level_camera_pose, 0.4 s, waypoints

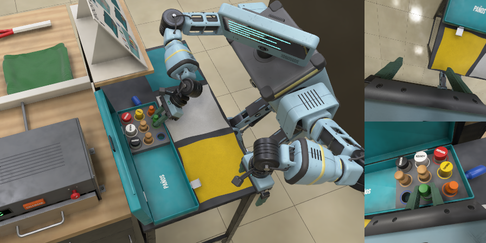R -54 1217 822, -66 71 -26, -37 0 93, 26. L 266 1049 467, 0 100 0, -35 0 94, 110. Base. Camera 1278, 4 83 56, 100 -5 0
R486804456434571474463500593026 L566762367500600500465500594110 B500500500

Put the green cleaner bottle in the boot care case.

R487808455434570474463500593021 B500499500
